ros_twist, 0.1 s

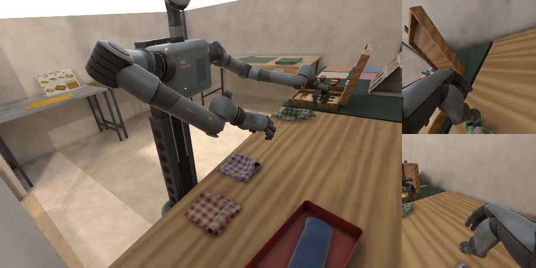R 472 -46 995, -9 58 -81, 96 27 9, 36, tips 17 21 124, 26 73 124, 6 73 125, -15 73 121. L 569 591 904, 5 4 -100, -62 -78 -6, 43, tips 17 -18 124, 26 -77 125, 6 -78 124, -15 -78 121. Base. Camera 749 -716 1379, -58 66 -47, 78 61 -11

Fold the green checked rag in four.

right_twist: {linear: {x: 0.000, y: 0.000, z: 0.000}, angular: {x: 0.00, y: 0.00, z: 0.00}}
right_gripper: {position: 0.035}
right_thumb: {thumb_x: 0.000, thumb_y: 0.000, thumb_z: 0.000}
right_index: {index_x: 0.000, index_y: 0.000, index_z: 0.000}
right_middle: {middle_x: 0.000, middle_y: 0.000, middle_z: 0.000}
right_ring: {ring_x: 0.000, ring_y: 0.000, ring_z: 0.000}
left_twist: {linear: {x: -0.032, y: 0.055, z: -0.068}, angular: {x: -0.08, y: 0.04, z: 0.48}}
left_gripper: {position: 0.045}
left_thumb: {thumb_x: 0.000, thumb_y: 0.000, thumb_z: 0.000}
left_index: {index_x: -0.002, index_y: -0.010, index_z: 0.000}
left_middle: {middle_x: 0.000, middle_y: 0.000, middle_z: 0.000}
left_ring: {ring_x: 0.000, ring_y: 0.000, ring_z: 0.000}
cmd_vel: {linear: {x: 0.000, y: 0.000}, angular: {z: 0.00}}
